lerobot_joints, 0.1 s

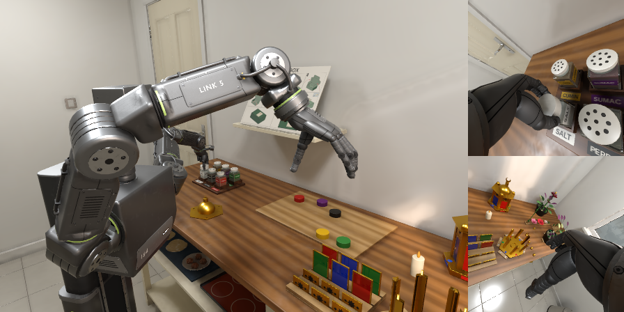R joints 151 15 -130 65 126 -73 36, 567 -107 1299, 0 0 -100, 100 0 0, 81, tips 13 -10 103, 18 89 104, 3 90 105, -11 90 102, -24 88 86. L joints 59 127 -106 54 112 -37 29, -66 853 950, -1 -1 -100, 19 -98 1, 40, tips 14 -12 104, 20 -64 105, 5 -65 105, -8 -34 48, -18 -34 44. Torso joints 671. Base. Camera 570 -663 1491, -28 92 -29, 96 28 -5
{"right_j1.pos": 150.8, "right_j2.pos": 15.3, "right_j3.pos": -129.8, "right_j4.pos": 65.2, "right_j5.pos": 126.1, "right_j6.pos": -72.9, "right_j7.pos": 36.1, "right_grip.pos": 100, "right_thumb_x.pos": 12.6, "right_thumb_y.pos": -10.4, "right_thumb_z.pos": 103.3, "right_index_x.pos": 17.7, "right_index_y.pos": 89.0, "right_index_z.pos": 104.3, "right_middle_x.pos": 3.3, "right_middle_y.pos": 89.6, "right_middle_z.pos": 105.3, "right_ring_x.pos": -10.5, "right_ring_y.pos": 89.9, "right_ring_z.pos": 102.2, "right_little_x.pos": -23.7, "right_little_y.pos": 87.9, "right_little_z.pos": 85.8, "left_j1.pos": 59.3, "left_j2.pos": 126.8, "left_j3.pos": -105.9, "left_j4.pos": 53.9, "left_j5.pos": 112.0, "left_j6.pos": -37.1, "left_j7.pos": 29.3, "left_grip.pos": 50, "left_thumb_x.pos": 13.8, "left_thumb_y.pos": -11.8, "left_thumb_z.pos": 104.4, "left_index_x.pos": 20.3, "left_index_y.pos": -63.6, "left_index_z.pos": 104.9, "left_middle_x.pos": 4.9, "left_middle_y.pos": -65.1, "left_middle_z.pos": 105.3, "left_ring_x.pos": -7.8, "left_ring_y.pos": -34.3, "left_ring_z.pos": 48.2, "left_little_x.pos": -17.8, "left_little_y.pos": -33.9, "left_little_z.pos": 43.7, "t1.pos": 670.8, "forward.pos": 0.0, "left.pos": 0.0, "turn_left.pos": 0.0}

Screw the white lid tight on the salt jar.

{"right_j1.pos": 150.8, "right_j2.pos": 15.4, "right_j3.pos": -129.8, "right_j4.pos": 65.2, "right_j5.pos": 126.1, "right_j6.pos": -72.9, "right_j7.pos": 36.1, "right_grip.pos": 100, "right_thumb_x.pos": 12.5, "right_thumb_y.pos": -10.3, "right_thumb_z.pos": 103.3, "right_index_x.pos": 17.8, "right_index_y.pos": 89.0, "right_index_z.pos": 104.3, "right_middle_x.pos": 3.3, "right_middle_y.pos": 89.6, "right_middle_z.pos": 105.3, "right_ring_x.pos": -10.6, "right_ring_y.pos": 89.9, "right_ring_z.pos": 102.2, "right_little_x.pos": -23.7, "right_little_y.pos": 87.8, "right_little_z.pos": 85.8, "left_j1.pos": 59.3, "left_j2.pos": 127.1, "left_j3.pos": -105.6, "left_j4.pos": 54.2, "left_j5.pos": 112.0, "left_j6.pos": -37.1, "left_j7.pos": 28.9, "left_grip.pos": 51, "left_thumb_x.pos": 13.9, "left_thumb_y.pos": -10.7, "left_thumb_z.pos": 104.4, "left_index_x.pos": 20.2, "left_index_y.pos": -65.2, "left_index_z.pos": 105.0, "left_middle_x.pos": 4.9, "left_middle_y.pos": -66.1, "left_middle_z.pos": 105.3, "left_ring_x.pos": -7.8, "left_ring_y.pos": -33.7, "left_ring_z.pos": 49.3, "left_little_x.pos": -17.4, "left_little_y.pos": -33.4, "left_little_z.pos": 44.3, "t1.pos": 670.8, "forward.pos": 0.0, "left.pos": 0.0, "turn_left.pos": 0.0}
